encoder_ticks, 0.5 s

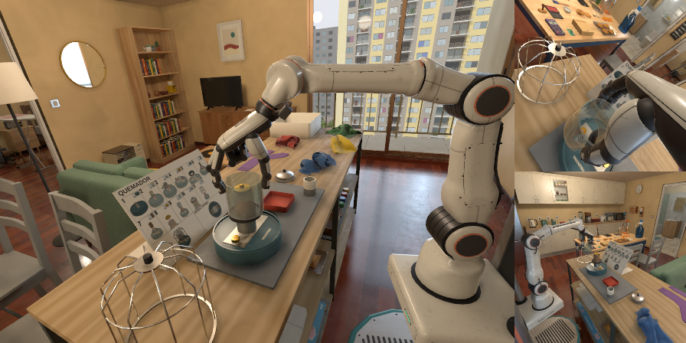R joints -3 -1 86 -15 67 -24, 631 58 1121, 0 -1 -100, 99 13 0, 94, tips 21 5 177, 34 121 178, 9 121 178, -14 60 80, -31 59 72. Torso joints 367. Camera 455 656 1426, 20 -89 -40, -98 -18 -8
2017,2040,3029,1872,2815,1771,94,21,5,177,34,121,178,9,121,178,-14,60,80,-31,59,72,367

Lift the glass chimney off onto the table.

1851,2007,3218,1668,2676,2235,80,22,21,177,34,113,178,9,113,177,-14,60,80,-30,59,73,367
